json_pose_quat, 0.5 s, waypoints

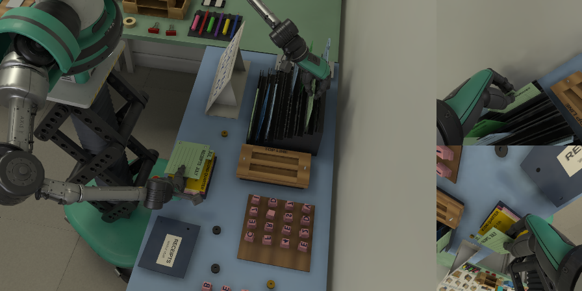R 342 -176 87, -3 98 -19, 0 -19 -98, 0, tips 14 38 124, 24 52 126, 6 53 125, -10 43 56, -22 42 51. L 666 112 211, 4 0 -100, -100 -5 -4, 0, tips 15 -41 124, 24 -55 126, 6 -55 125, -10 -42 56, -22 -41 51. Base. Camera 630 -882 1184, -15 59 -79, 97 25 0
{"right": {"position": [0.342, -0.176, 0.087], "rotation": [0.636, -0.771, -0.009, 0.011], "gripper": 0.000, "thumb": [0.014, 0.038, 0.124], "index": [0.024, 0.052, 0.126], "middle": [0.006, 0.053, 0.125], "ring": [-0.010, 0.043, 0.056], "little": [-0.022, 0.042, 0.051]}, "left": {"position": [0.666, 0.112, 0.211], "rotation": [0.015, -0.725, 0.688, -0.012], "gripper": 0.000, "thumb": [0.015, -0.041, 0.124], "index": [0.024, -0.055, 0.126], "middle": [0.006, -0.055, 0.125], "ring": [-0.010, -0.042, 0.056], "little": [-0.022, -0.041, 0.051]}, "base": [0.000, 0.000, 0.000]}

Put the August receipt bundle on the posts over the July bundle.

{"right": {"position": [0.341, -0.175, 0.080], "rotation": [0.625, -0.780, -0.008, 0.011], "thumb": [0.015, 0.050, 0.120], "index": [0.022, 0.046, 0.123], "middle": [0.005, 0.046, 0.122], "ring": [-0.011, 0.043, 0.056]}, "left": {"position": [0.666, 0.112, 0.221], "thumb": [0.016, -0.054, 0.120], "index": [0.022, -0.047, 0.123], "middle": [0.006, -0.049, 0.122], "ring": [-0.011, -0.042, 0.057], "little": [-0.021, -0.041, 0.052]}}
